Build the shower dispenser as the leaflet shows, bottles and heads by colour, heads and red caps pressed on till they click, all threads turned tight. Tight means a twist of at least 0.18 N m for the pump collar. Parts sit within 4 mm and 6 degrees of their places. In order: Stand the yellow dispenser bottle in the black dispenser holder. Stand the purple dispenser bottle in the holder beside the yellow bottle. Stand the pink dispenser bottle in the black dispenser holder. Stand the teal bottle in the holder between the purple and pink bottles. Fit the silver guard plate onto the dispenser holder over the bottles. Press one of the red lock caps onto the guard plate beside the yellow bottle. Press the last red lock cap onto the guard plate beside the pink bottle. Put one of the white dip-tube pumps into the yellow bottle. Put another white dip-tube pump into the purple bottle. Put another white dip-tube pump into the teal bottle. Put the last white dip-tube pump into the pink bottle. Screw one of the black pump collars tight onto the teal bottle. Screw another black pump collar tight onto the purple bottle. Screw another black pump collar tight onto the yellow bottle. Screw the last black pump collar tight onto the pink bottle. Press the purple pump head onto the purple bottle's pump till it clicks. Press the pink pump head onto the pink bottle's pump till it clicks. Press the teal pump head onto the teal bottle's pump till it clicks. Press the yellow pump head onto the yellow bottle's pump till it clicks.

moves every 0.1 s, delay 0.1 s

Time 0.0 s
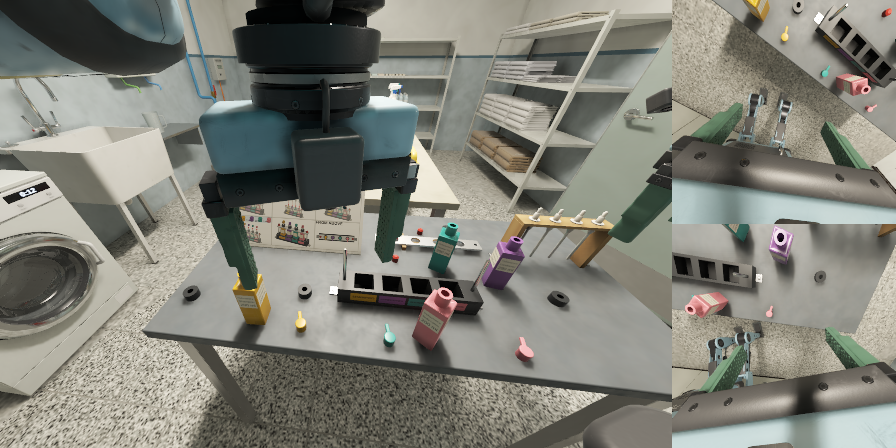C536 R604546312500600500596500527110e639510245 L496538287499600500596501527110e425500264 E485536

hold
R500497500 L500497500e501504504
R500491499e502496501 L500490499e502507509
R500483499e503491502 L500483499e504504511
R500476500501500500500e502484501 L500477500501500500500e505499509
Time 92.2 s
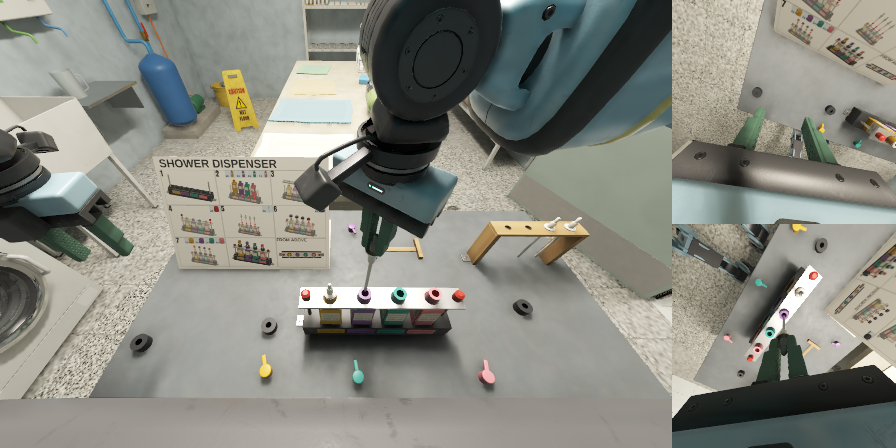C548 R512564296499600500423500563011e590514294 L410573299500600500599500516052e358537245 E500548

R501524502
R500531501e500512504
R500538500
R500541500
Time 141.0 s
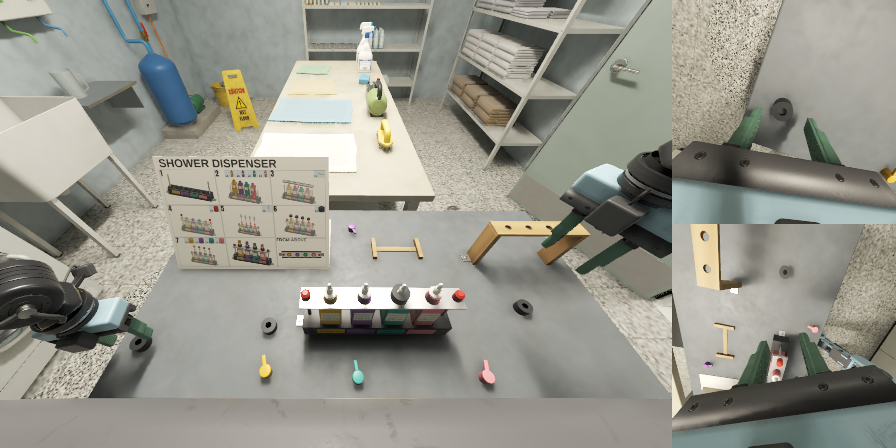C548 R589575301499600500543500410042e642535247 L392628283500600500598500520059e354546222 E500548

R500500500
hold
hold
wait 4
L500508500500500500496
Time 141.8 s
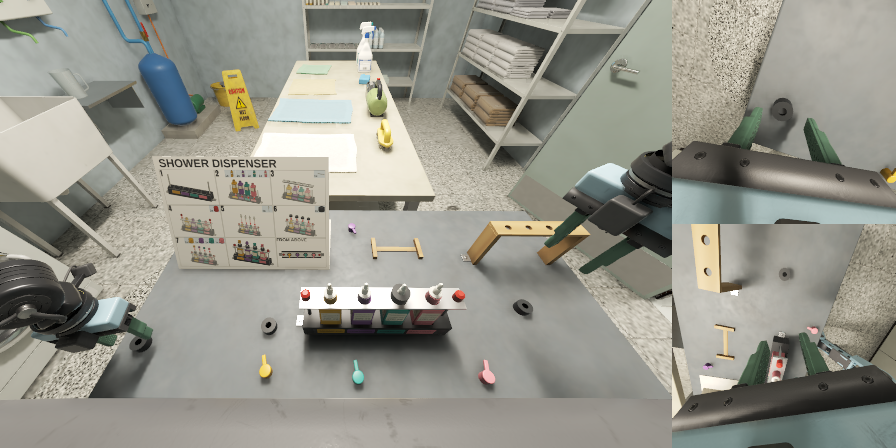C548 R590575301500600500543500410042e642535246 L392628283500600500598500520059e354546222 E500548

L500516500500500500491
L499520499
L499520499
L499515500
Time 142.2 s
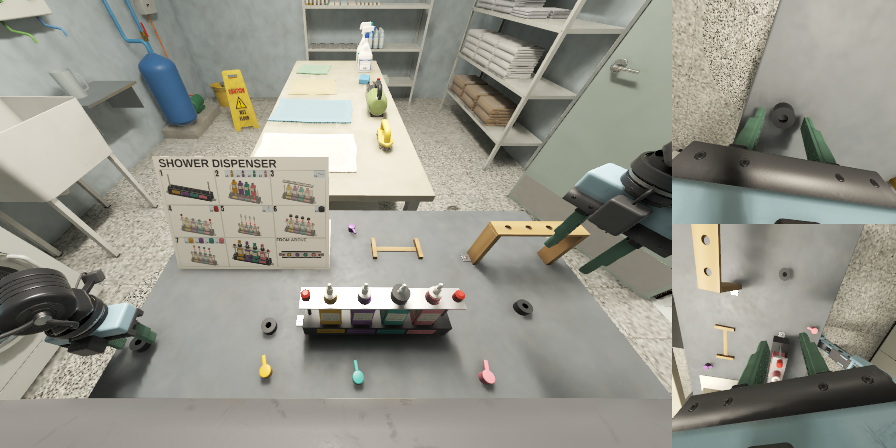C548 R590575301500600500543500410042e642535246 L392635283500600500598500520050e354547224 E500548

L500510500
hold
L500501500500500500497
hold
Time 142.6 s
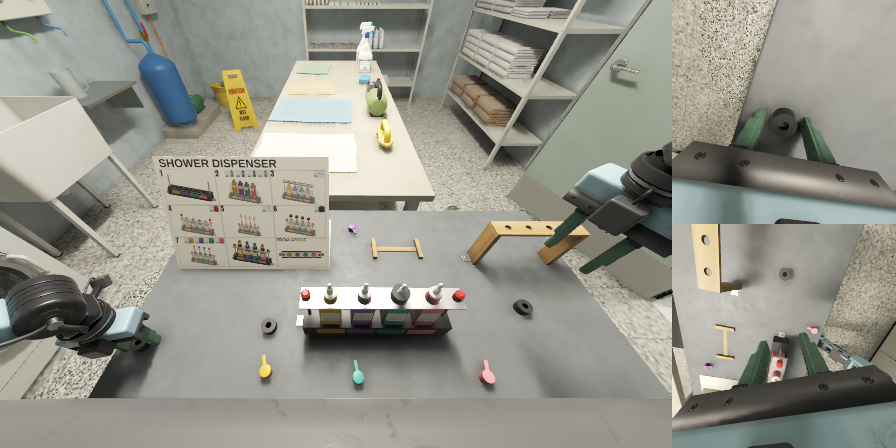C548 R590575301500600500543500410042e642535246 L392638283500600500598500520050e354548226 E500548

L500500500500499500460
L500500500500499500460
L500500500500500500467
hold
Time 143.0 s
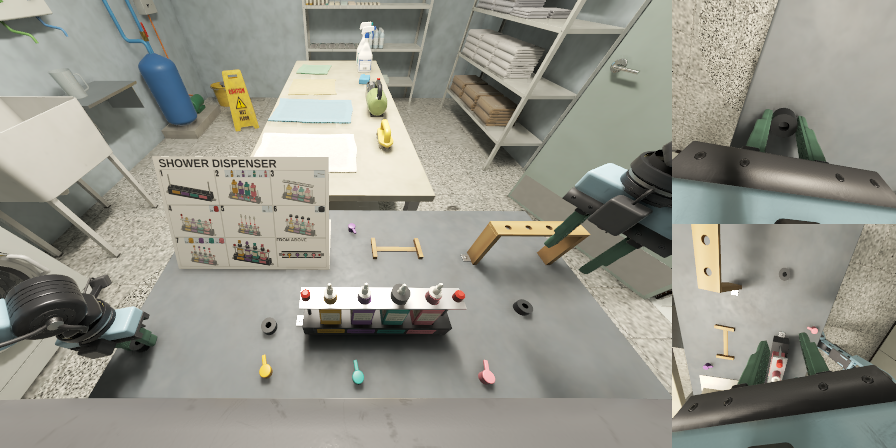C548 R590575301500600500543500410042e642535247 L392638283500600500598500520033e354548226 E500548

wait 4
L502490500500498500500
L507479501500493500500
L521475503500481500500
L534475505500468500500
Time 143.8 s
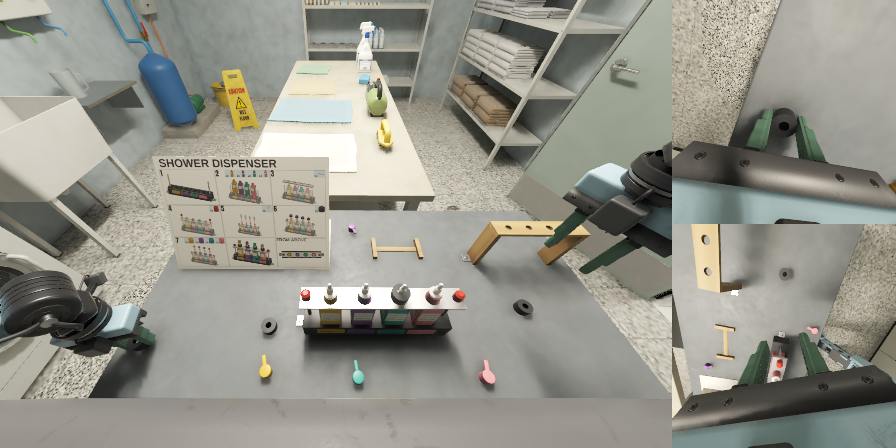C548 R590575301500600500543500410042e642535246 L393634283500600500597500525033e354547225 E500548

L540477507499462499500
L542478507499461499500e505499533
L542479506500461499500e508500535
L541479506500460500500e510501537
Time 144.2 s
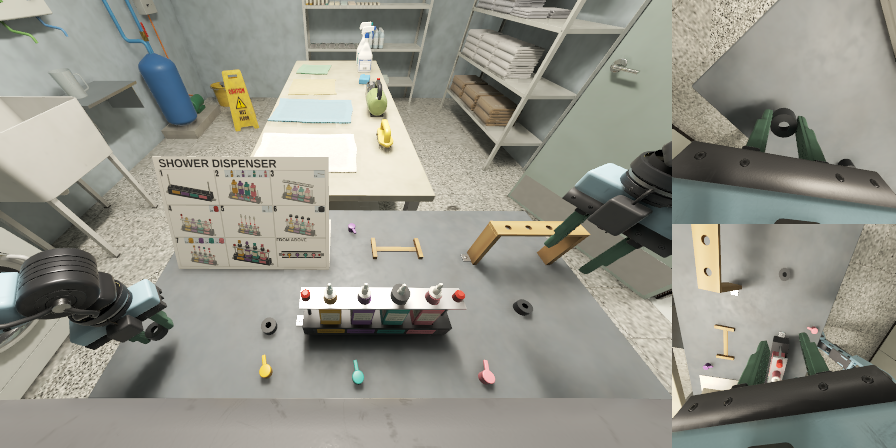C548 R590575301500600500543500410042e642535247 L410624286500600500571500571033e356548235 E500548

L542481505499460499500e513500540
L542480506500460499500
L542480505500460499500
L543479505499459499500
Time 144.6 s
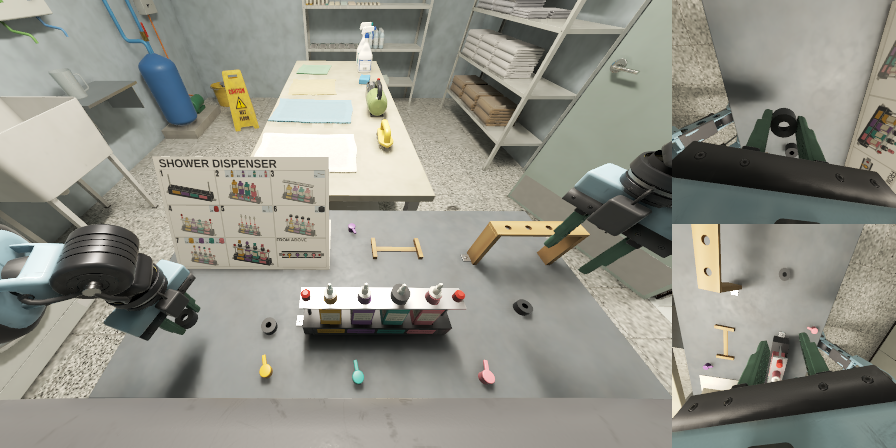C548 R590575301500600500543500410042e642535247 L428615289500600500518500598033e361548252 E500548

L543479505499458499500e528493544
L543479505499458500500
L544478504500458500500
L544478504500458500500
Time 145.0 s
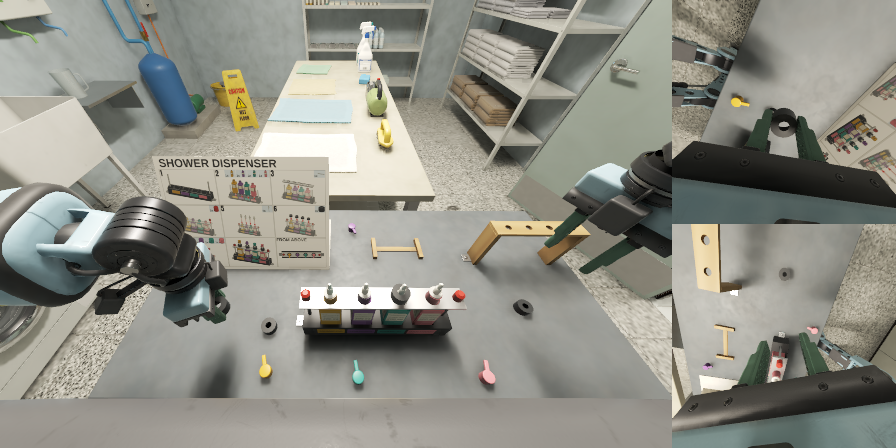C548 R590575301500600500543500410042e642535247 L447605291500600500457500590033e373545272 E500548

L545478504500457499500
L546478504500456499500e542487532
L547477503499454499500e546484529
L548478503499454499500e547483525
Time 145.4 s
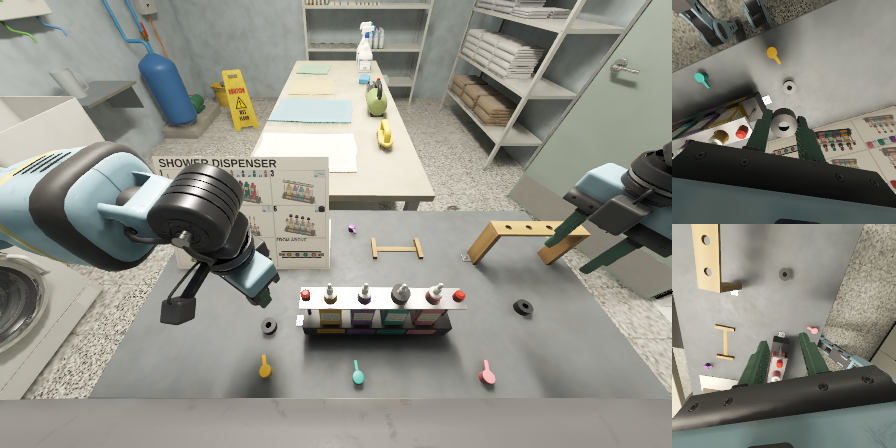C548 R590575301500600500543500410042e642535247 L467595294500600500411499546033e390541288 E500548

L548481503499454500500
L548484503500454500500
L548488502500455500500
L546492501500456499500
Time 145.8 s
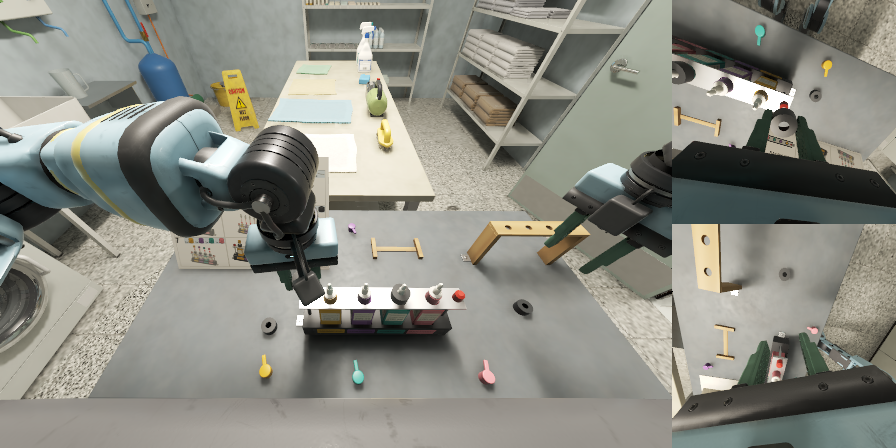C548 R590575301500600500543500410042e642535247 L488587295499600500402499478033e411534298 E500548

L544496502500458499500
L538501502500463499500
L530507501500471500500
L519510500500481500500
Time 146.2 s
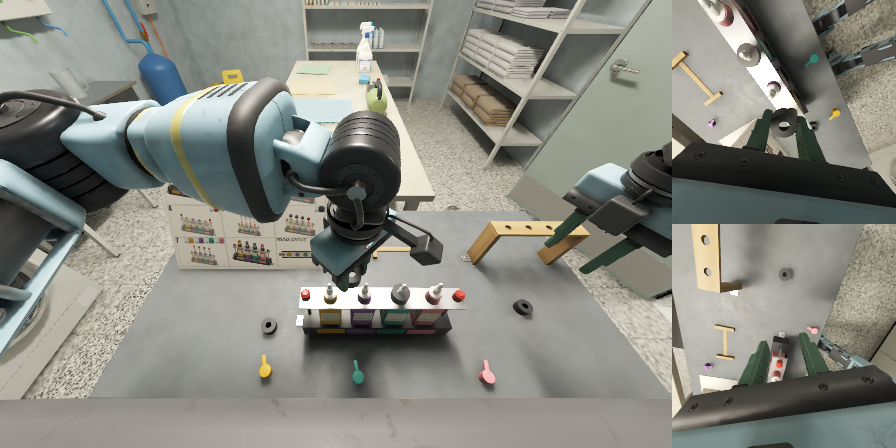C548 R590575301500600500543500410042e642535247 L507585296500600500433500425033e430531301 E500548

L508511500500491499500
L502509500
hold
hold
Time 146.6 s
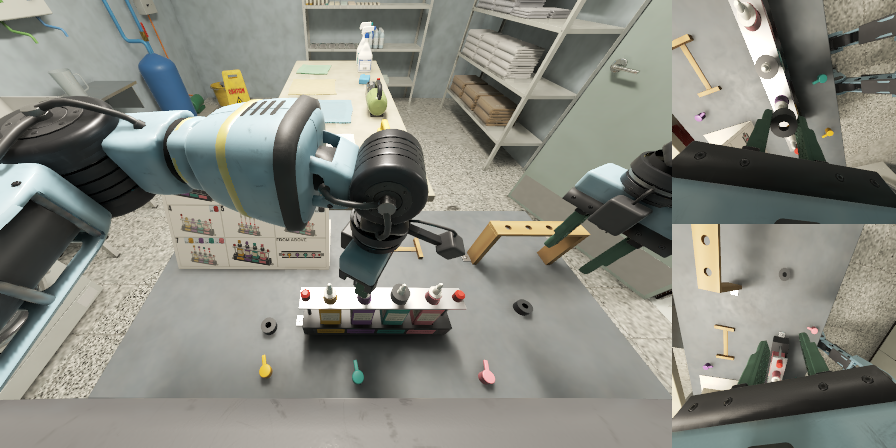C548 R590575301500600500543500410042e642535247 L512589296500600500448500415033e436533302 E500548

hold
hold
L500501501
L500509503
L501518504
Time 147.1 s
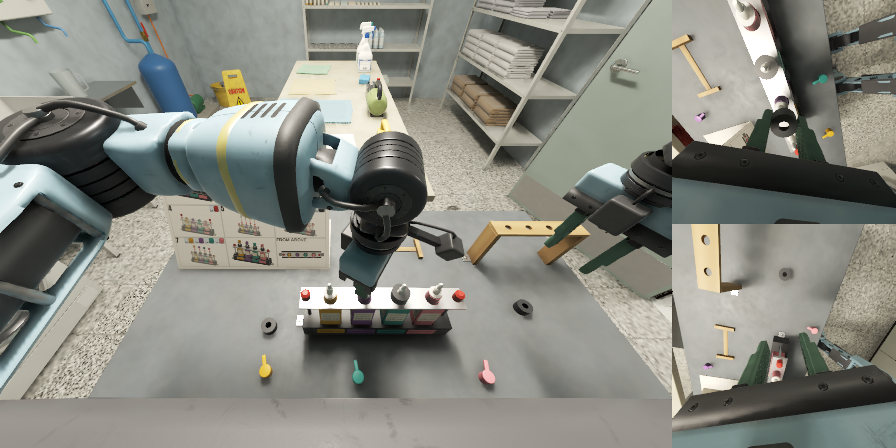C548 R590575301500600500543500410042e642535247 L512589296500600500448500415033e436533302 E500548

L501523503
L501524501e501510501
L500519500e503505500
L500513500e501505500
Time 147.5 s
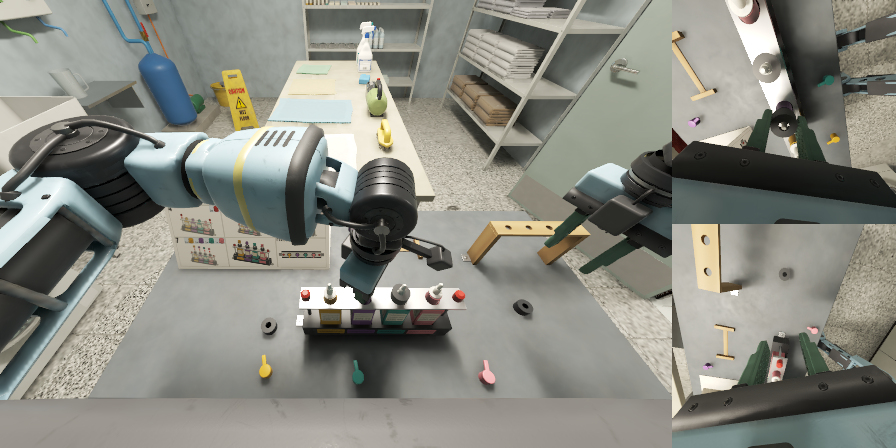C548 R590575301500600500543500410042e642535246 L513599298500600500448500415033e436537302 E500548

L500508500
hold
hold
hold
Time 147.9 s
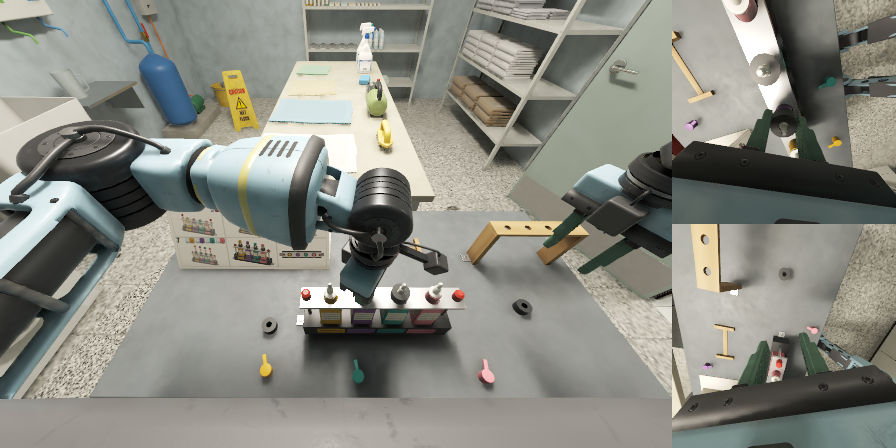C548 R590575302500600500543500410042e643535247 L513601298501600500448500415033e436538303 E500548

L500503500
L500500499
L501503499
L500506500
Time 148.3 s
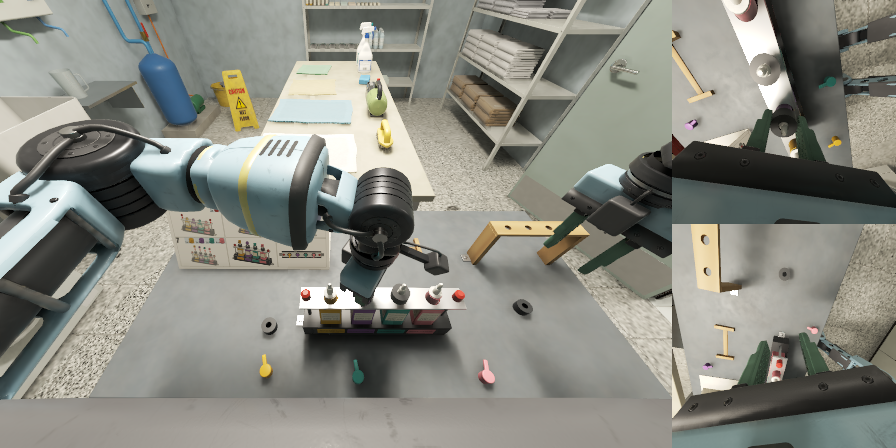C548 R590575301500600500543500410042e642535247 L513600297500600500448500415033e436538302 E500548

L500505500
hold
hold
hold
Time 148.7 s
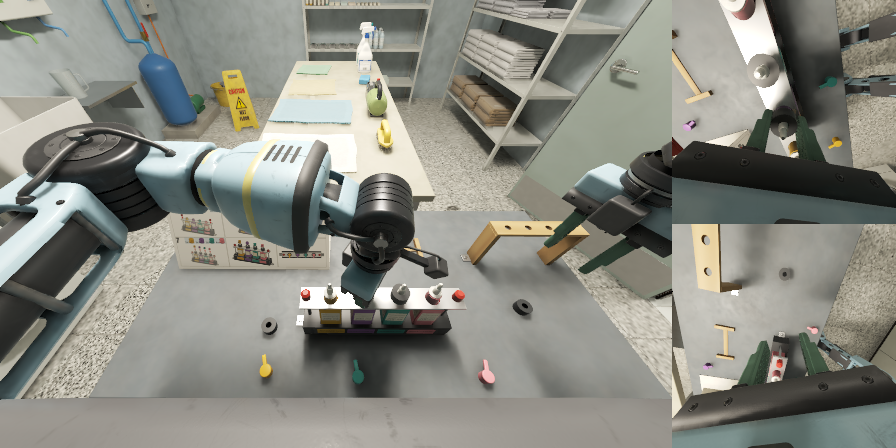C548 R590575301500600500543500410042e643535247 L513602297500600500448500415033e437539303 E500548

hold
L500503500500500500504
L500504500500502500500
L500504500500514499500
L500504500500529499500
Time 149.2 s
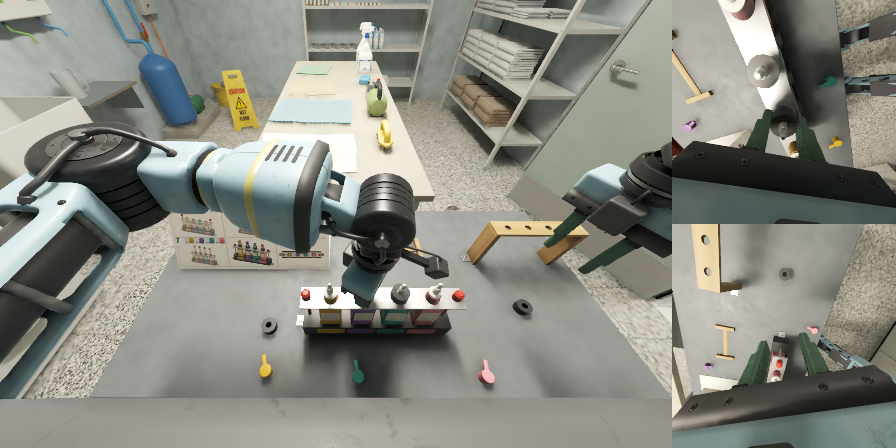C548 R590575302500600500543500410042e642535247 L513602297499600500447500415033e437539303 E500548

L500504500500543500500
L500504500500553500500
L500504500500557499500
L500504500501558499500
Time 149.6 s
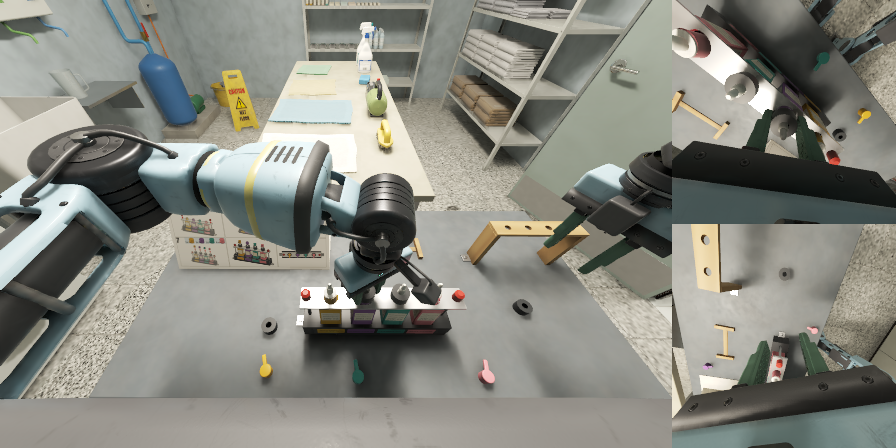C548 R590575302500600500543500410042e642535247 L513602297499600500408499460033e437540303 E500548

L500504500501558499500
L500504501500558500500e499501500
L500505501500558500500e499500500
L500505500501558499500
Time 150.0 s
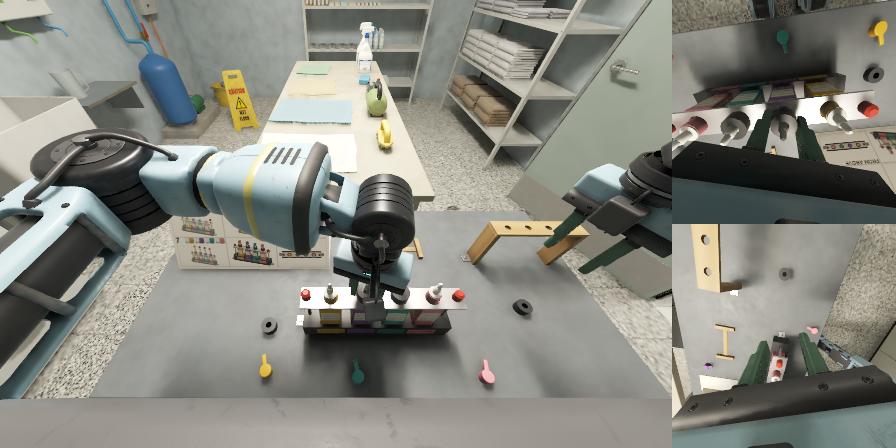C548 R590575302500600500543500410042e643535247 L513602297499600500410499544033e437540303 E500548

L501505500501558499500
L501505500500558500500
L501505500500558500500
L501505500500558499500
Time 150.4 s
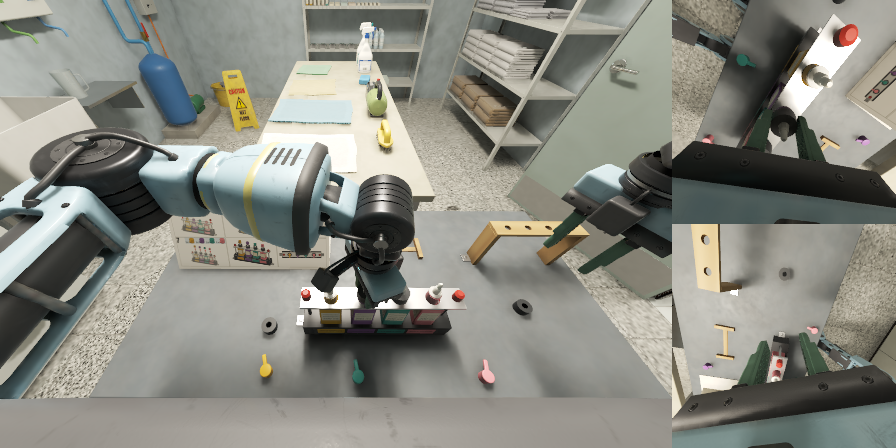C548 R590575302500600500543500410042e643535247 L513603298499600500476500597033e437541303 E500548

L501505500500558499500
L501504500501558500500
L501504500501558500500e501500500
L500505500500558499500e499499500
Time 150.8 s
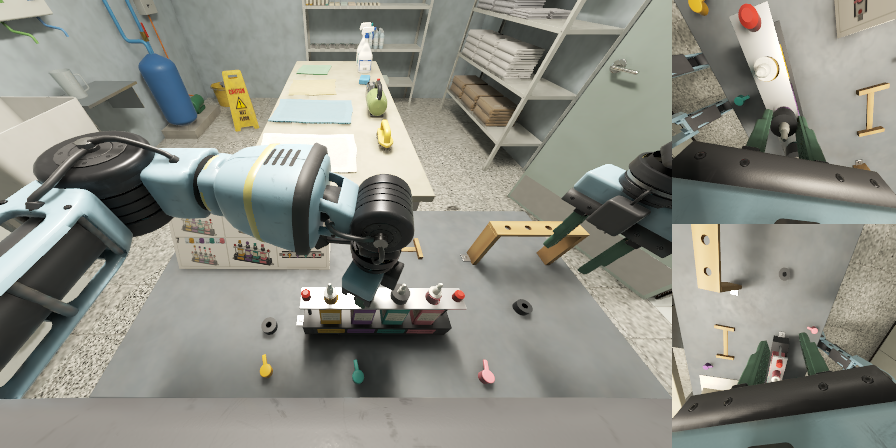C548 R590575302500600500543500410042e643535247 L513603298499600500558500581033e437541303 E500548

L500505500501558499500
L501504500501558499500
L501504500501558500500
L501505500501558500500
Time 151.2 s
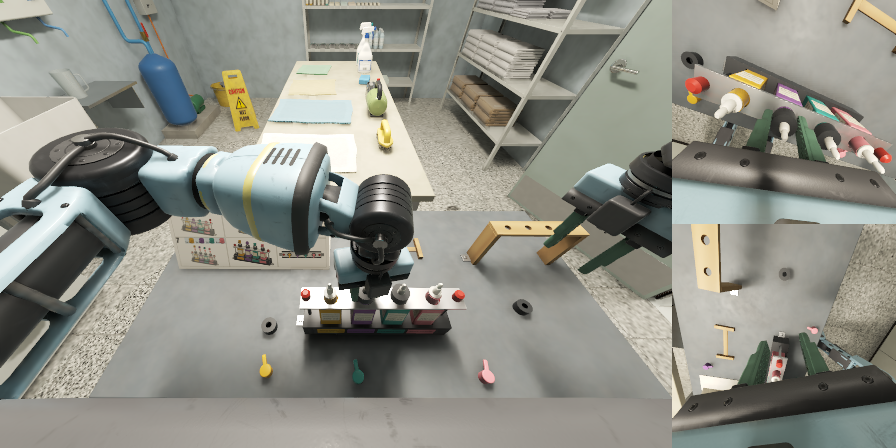C548 R590575301500600500543500410042e642535247 L513603298500600500600500508033e437541303 E500548

L500504500500558499500
L500504500500556499500
L500504500500548499500
L500504499500537500510
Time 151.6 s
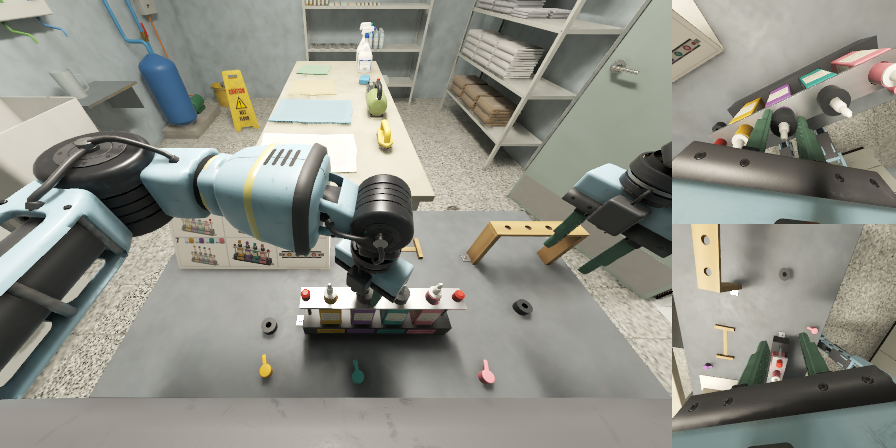C548 R590575301500600500543500410042e642535247 L513603298500600500571500430033e437541303 E500548

L500504499500522500508
hold
hold
L500500500500498499500
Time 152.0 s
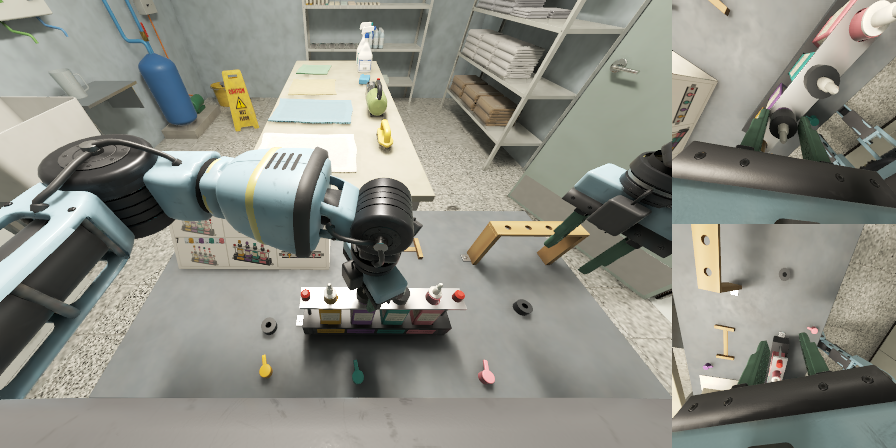C548 R590575301500600500543500410042e642535246 L513604297499600500542500409041e437542303 E500548

L500500500500485499500
L500500500500470500500e500496500
L500500500500456500500
L500500500499447500500
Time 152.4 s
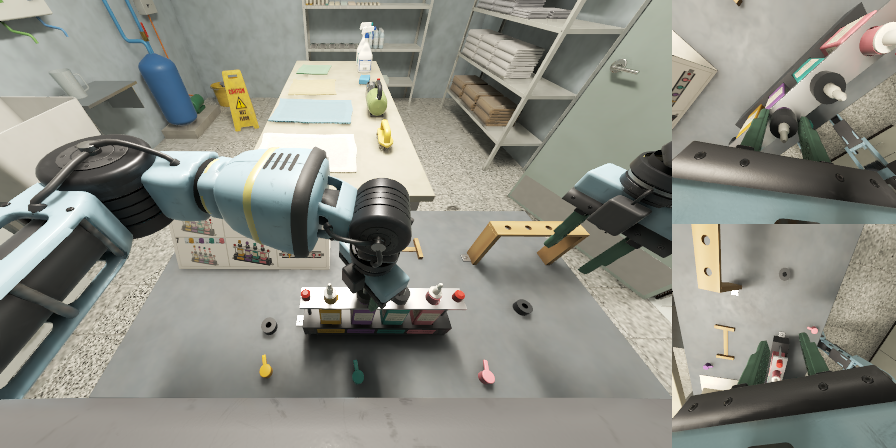C548 R590575301500600500543500410042e642535247 L513604297500600500562500421041e436542303 E500548

L500500500499443500500
L500500501499442500500
L500500500500442500500
L500500500500442500500e500497500
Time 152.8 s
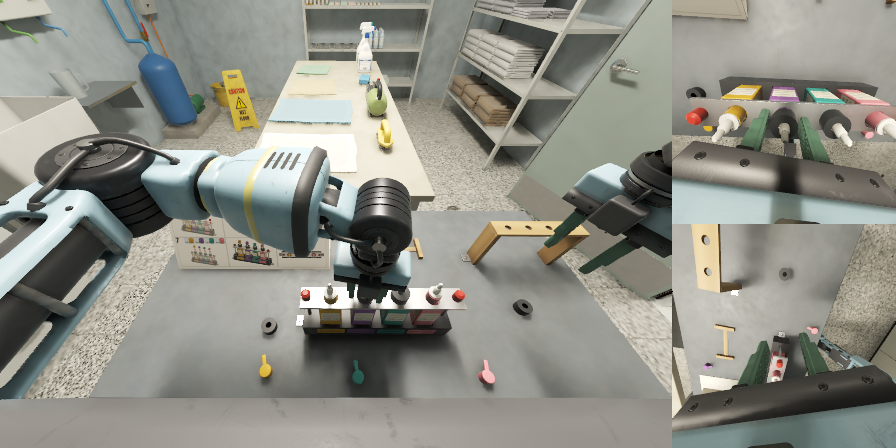C548 R590575301500600500543500410042e642535247 L513604297500600500600500493041e436542303 E500548

L500500500499441500500
L500500500499441500500
L500500500500442500500
L500500500500442500500
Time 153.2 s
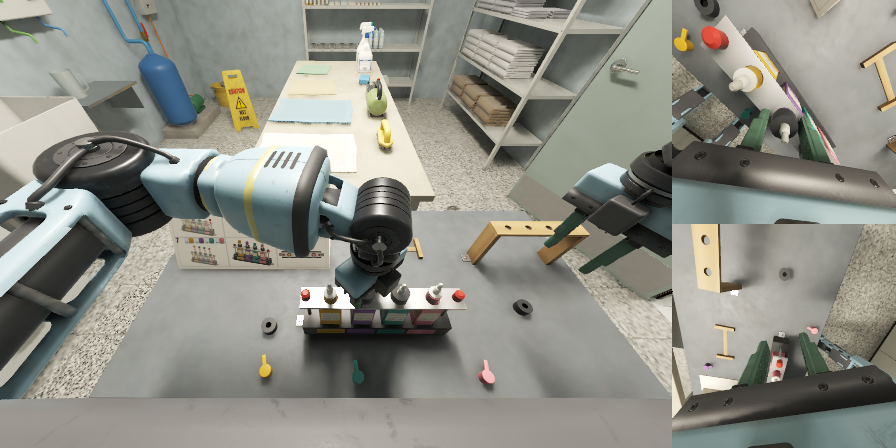C548 R590575301500600500543500410042e642535247 L513604297500600500568500573041e437541303 E500548

L500500500499442500500
L500500500499442500500e500497500
L500500500500442500500
L500500500500442500500
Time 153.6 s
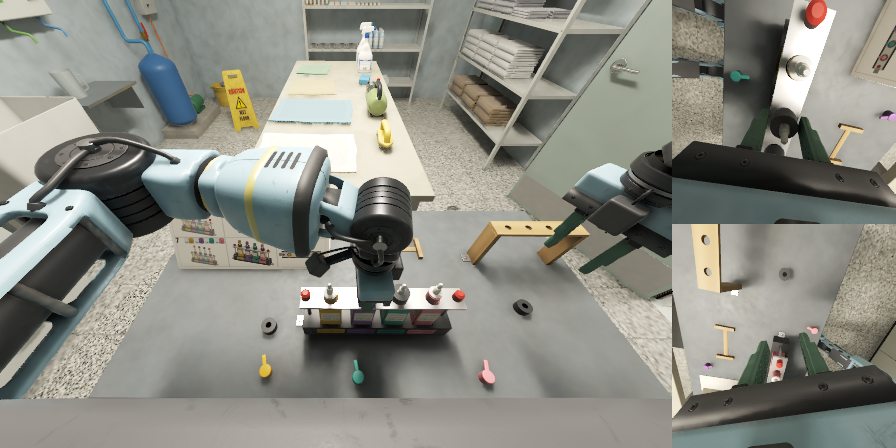C548 R590575301500600500543500410042e642535247 L513604297500600500487500599041e437541303 E500548

L500501500500442500500
L500500500500443500500
L500500500500451500500
L500500500500463500494
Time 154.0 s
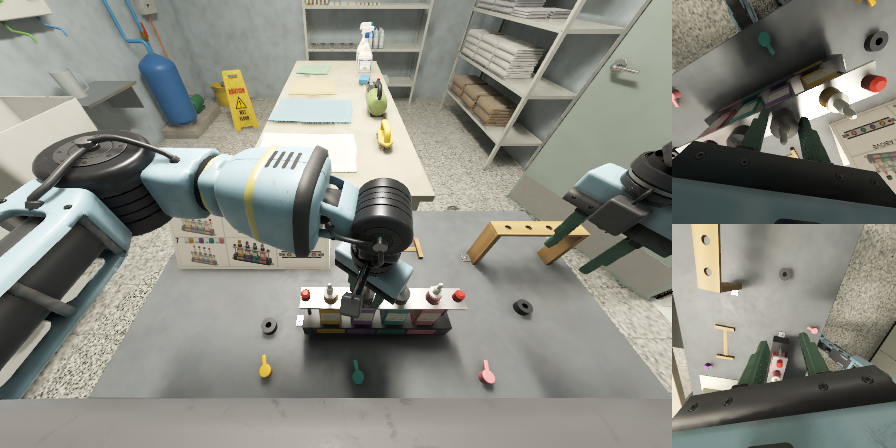C548 R590575301500600500543500410042e642535246 L513604297500600500415500553041e437541303 E500548

L500500500500479500500
L500500500500493500494
hold
L500500500500503500500
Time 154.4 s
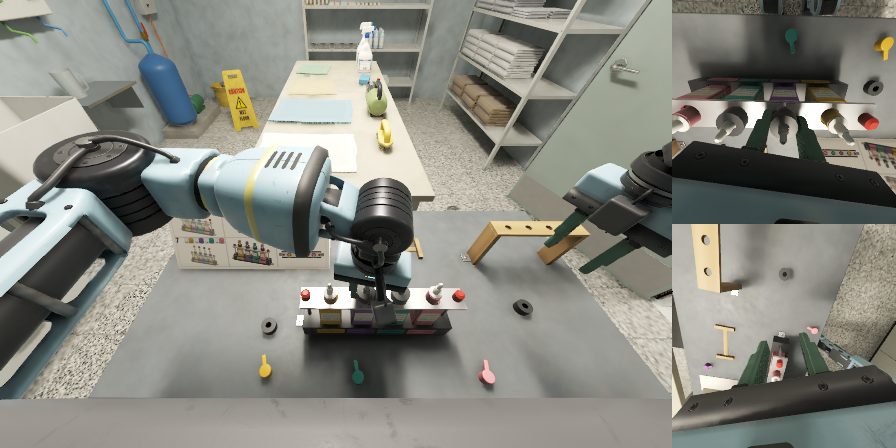C548 R590575301500600500543500410042e642535247 L513604297500600500402500520033e437541303 E500548

L500500500500515500500
L500500500500530500494
L500500500500544500500e500498500
L500501500500553500500
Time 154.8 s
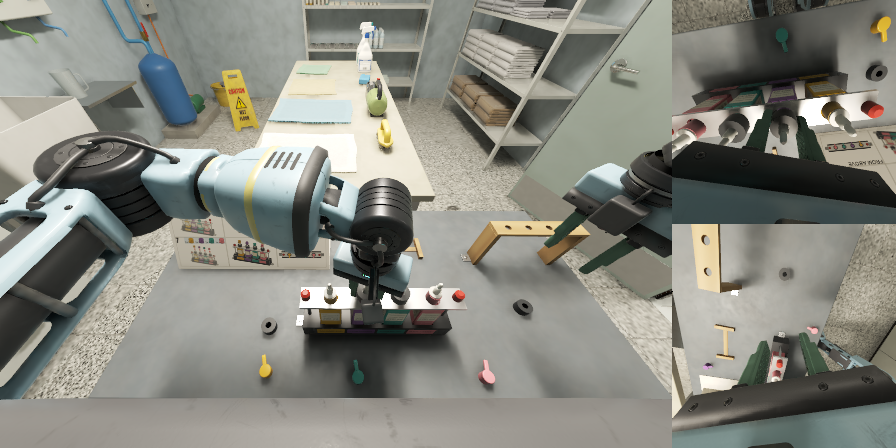C548 R590575301500600500543500410042e642535247 L513604297500600500409500542033e437541303 E500548

L500501500500557500500
L500500500501558500500
L500501500501559500500
L500501500501559500500
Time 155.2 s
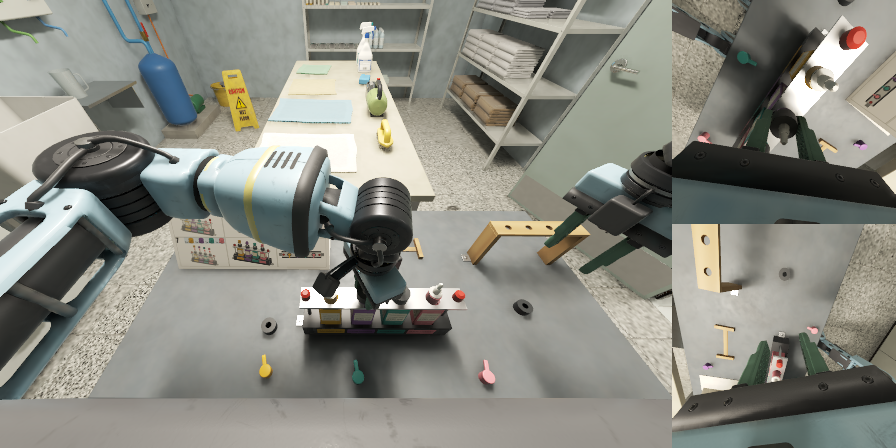C548 R590575301500600500543500410042e642535246 L513604297500600500471500596033e437541303 E500548

L501501500501558500500e500498500
L501501500501558500500
L501501501501558500500
L500501501500558499500
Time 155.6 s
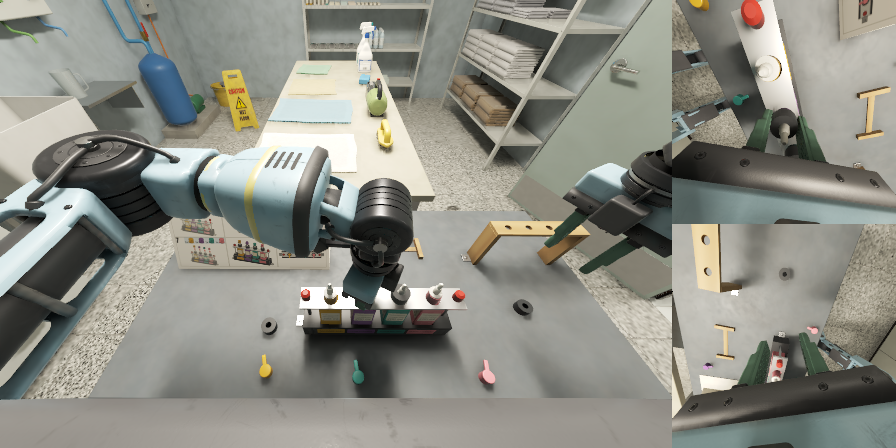C548 R590575301500600500543500410042e642535247 L513604297500600500556500583033e437541303 E500548

L500501501500558499500
L501501500501558499500
L501501500501559499500e500498500
L501500500501559499500
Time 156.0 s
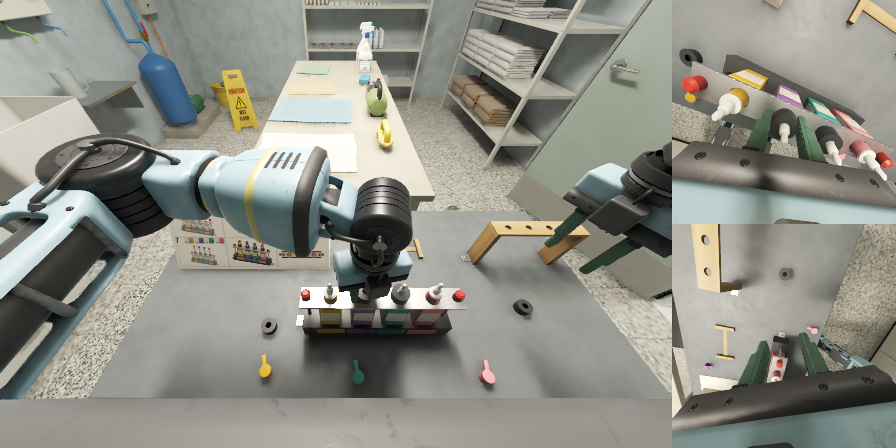C548 R590575301500600500543500410042e642535246 L513604297499600499599501510033e437542303 E500548

L501500500501558499500
L501501500501557499500
L501501500500549499500
L501500500500537499500
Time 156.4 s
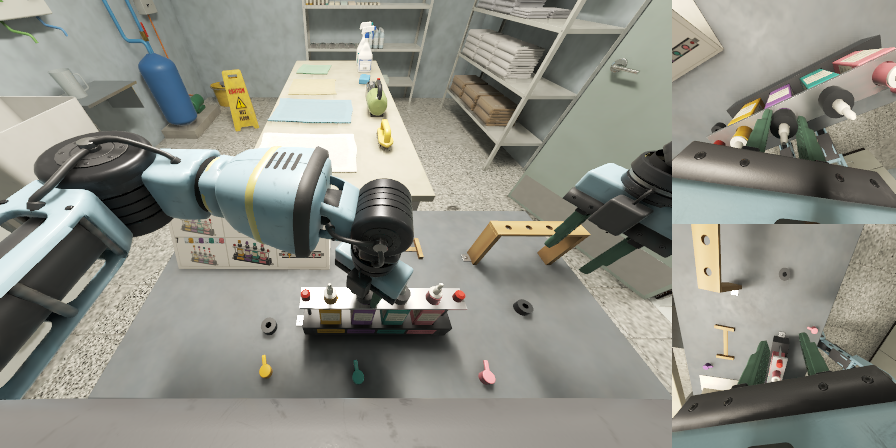C548 R590575301500600500543500410042e642535246 L513604297499600500571501429033e437541302 E500548

L500500500500521499500
hold
hold
hold
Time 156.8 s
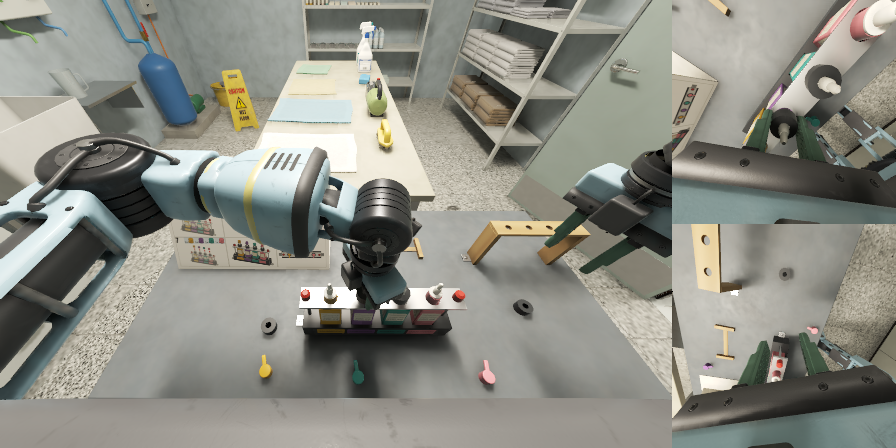C548 R590575301500600500543500410042e642535246 L513604297500600500542500409033e436542302 E500548

L501500500500500500510
L501500500500500500508
hold
hold
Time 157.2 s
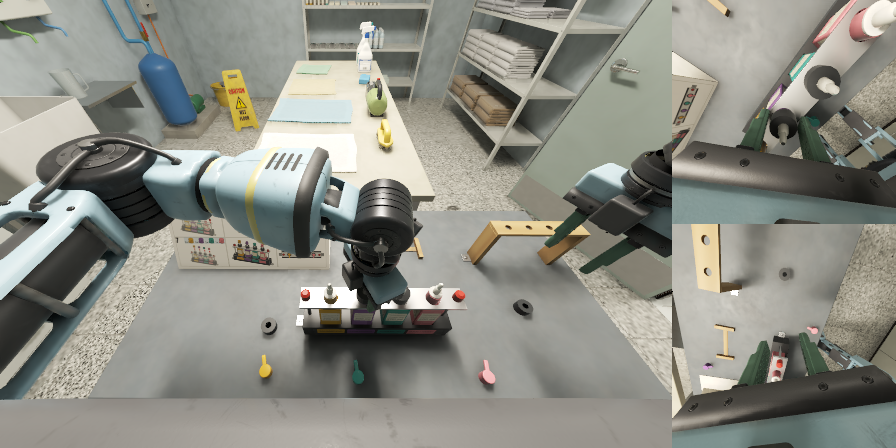C548 R590575301500600500543500410042e642535246 L513604297500600500542500409041e437542303 E500548

L499500500499492500500
L500500500499478500500
L500500500500463500500
L500500499500451500500e500497500
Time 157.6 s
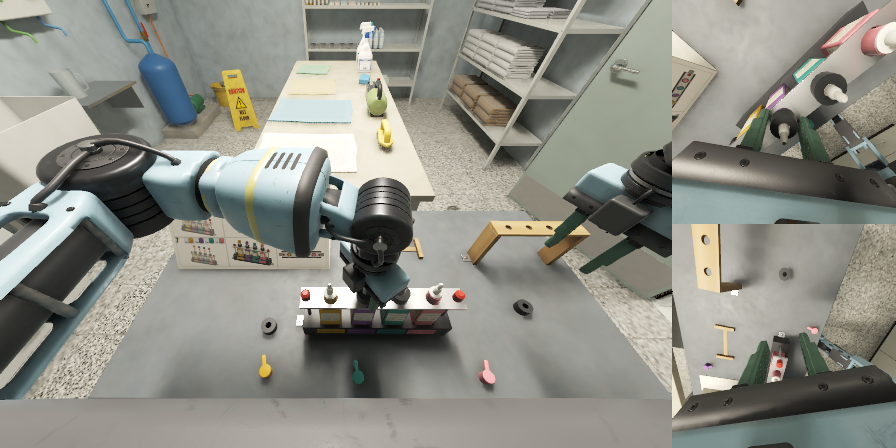C548 R590575301500600500543500410042e642535246 L513604297500600500562500421041e437542303 E500548

L500500499500444499500
L500500500500442500500
L500501501499442500500
L500500500499442500500
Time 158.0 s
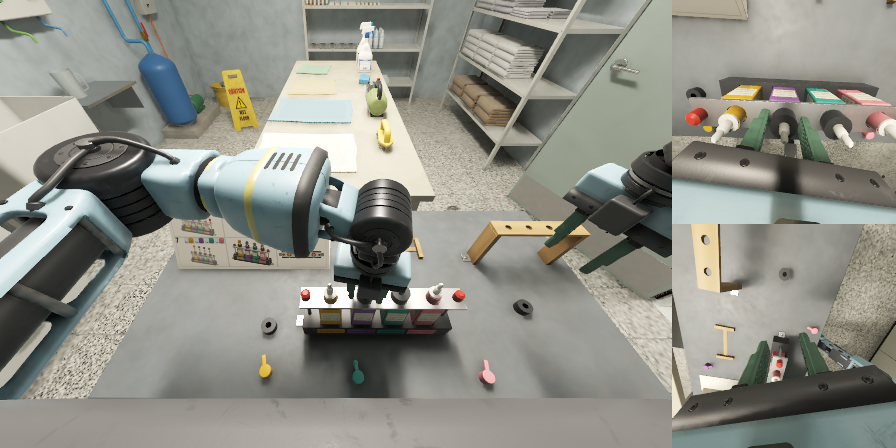C548 R590575301500600500543500410042e642535247 L513604297500600500600500493041e437541303 E500548

L500500500500441500500
L500500500500442500500e500497500
L500500500499442499500
L500500500499442499500
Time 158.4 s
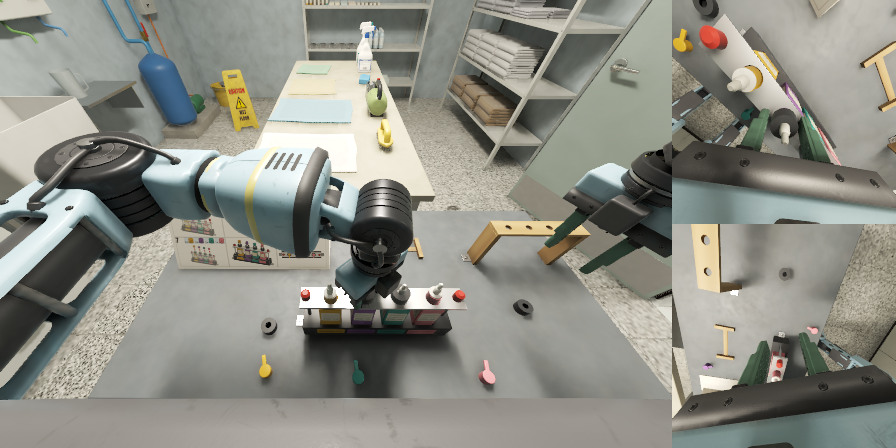C548 R590575301500600500543500410042e642535246 L513604297500600500569500573041e437541303 E500548

L500500500500442500500
L500500500500442501500
L500500500499441500500
L500500500499442500500e500498500
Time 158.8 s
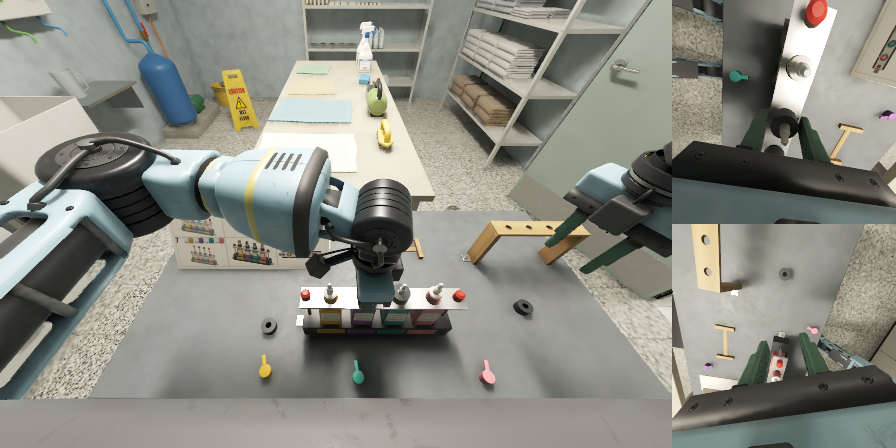C548 R590574301500600500543500410042e642535246 L513604297500600500487500599041e437542303 E500548

L500500500500442500500
L500500500500442500500
L500500500500447500500
L500500500500456500500
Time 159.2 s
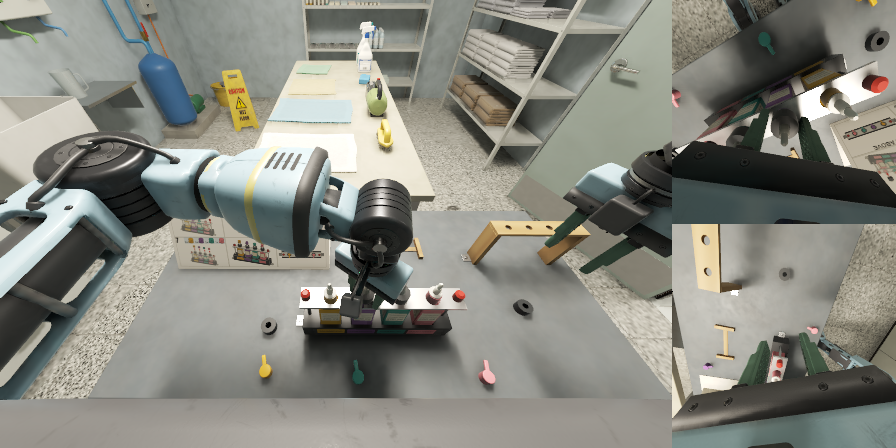C548 R590575301500600500543500410042e642535246 L513604297500600500416500554041e437541303 E500548

L500500500500471500494
L500500500500487500500
L500500500500497500494
L500500500500500500494
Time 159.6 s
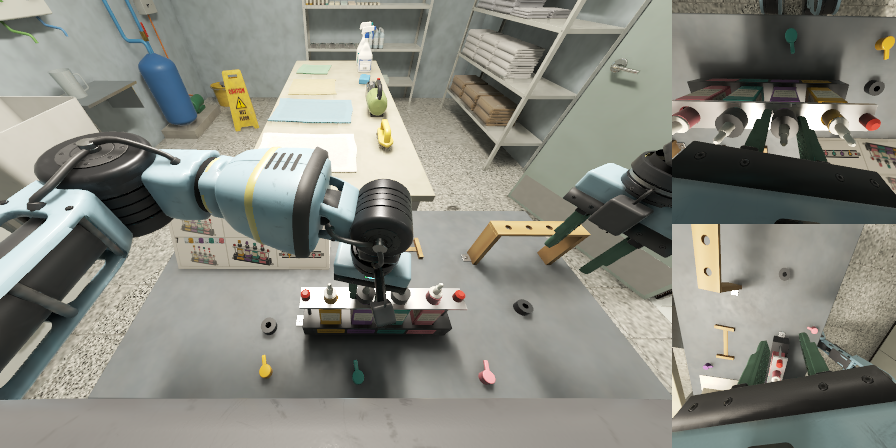C548 R590575301500600500543500410042e642535246 L513604297500600500402500520034e437541303 E500548

hold
hold
L500500500500508500494
L500500500500522500500
L500500500500537500500
